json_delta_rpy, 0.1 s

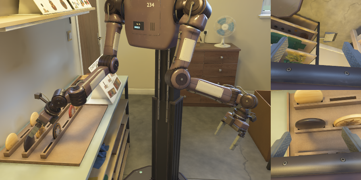R 577 -314 128, 32 -56 -76, -86 -50 1, 102. L 89 414 68, 35 -30 -89, 64 77 -1, 110. Base. Camera 1075 635 696, -75 -55 -37, -59 81 -2

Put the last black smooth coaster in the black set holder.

{"base": {"forward": 3.3, "left": 1.6, "turn_left": 0.2}}
